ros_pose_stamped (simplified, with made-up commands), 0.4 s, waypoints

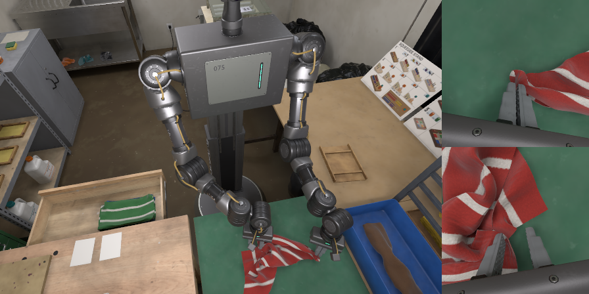R 512 -22 862, 18 -8 -98, -39 -92 0, 32. L 599 207 873, 18 -12 -98, -56 -83 0, 2. Base. Camera 781 -190 1864, -62 11 -77, 22 97 -4
right_pose: {position: {x: 0.5115, y: -0.0224, z: 0.8623}, orientation: {x: 0.976, y: -0.196, z: 0.097, w: 0.019}}
right_gripper: {position: 0.0318}
left_pose: {position: {x: 0.5992, y: 0.2069, z: 0.8728}, orientation: {x: 0.950, y: -0.293, z: 0.105, w: 0.031}}
left_gripper: {position: 0.0021}
base: {forward: 0.0000, left: 0.0000, turn_left: 0.000}

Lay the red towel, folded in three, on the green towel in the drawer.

right_pose: {position: {x: 0.5023, y: -0.0230, z: 0.8933}, orientation: {x: 0.974, y: -0.205, z: 0.097, w: 0.019}}
right_gripper: {position: 0.0419}
left_pose: {position: {x: 0.5990, y: 0.2070, z: 0.8728}, orientation: {x: 0.950, y: -0.293, z: 0.105, w: 0.032}}
left_gripper: {position: 0.0000}
